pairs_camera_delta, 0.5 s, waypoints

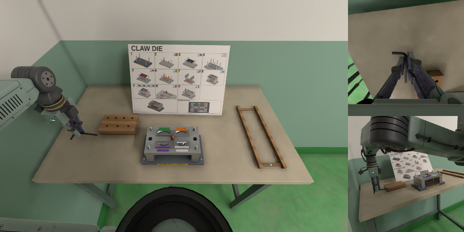R -380 60 601, 0 66 75, 11 -75 65, 7. Base. Head 0 49. Camera 545, 0 -66 -76

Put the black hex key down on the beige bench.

position x=-9 y=-118 z=+106 rotation rx=+0.0 ry=-0.1 rz=+0.1 grip=-1 | base forward=+0 left=+0 turn_left=+0.0
